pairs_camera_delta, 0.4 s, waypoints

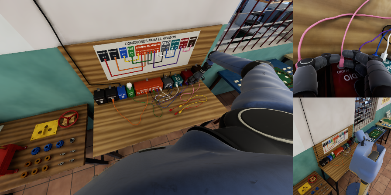R 519 -165 1154, -30 58 76, -91 6 -41, 5, tips 0 -16 158, 15 9 160, -15 14 161. Base. Head -20 54. Camera 878, -1 -58 -81

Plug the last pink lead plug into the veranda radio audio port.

position x=-3 y=-8 z=+6 grip=-5 thumb thumb_x=+0 thumb_y=+11 thumb_z=-6 index index_x=+0 index_y=-9 index_z=-5 middle middle_x=+0 middle_y=-10 middle_z=-5 | base forward=+0 left=+0 turn_left=+0.0
